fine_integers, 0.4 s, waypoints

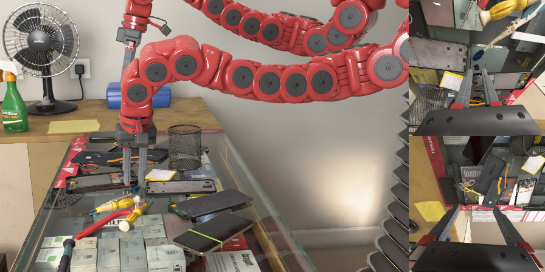R 732 -215 978, 21 -2 -98, 9 100 0, 80. L 714 62 798, 7 -27 -96, 97 23 0, 21. Camera 692 1068 1183, -13 -95 -27, -99 13 0
73200,-21495,97791,1319,29268,-127,8000,71365,6158,79849,18018,22840,-2555,2100

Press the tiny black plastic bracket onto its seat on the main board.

73251,-21444,97824,1315,29267,-137,8000,71367,6197,79249,17884,22929,-2510,2100
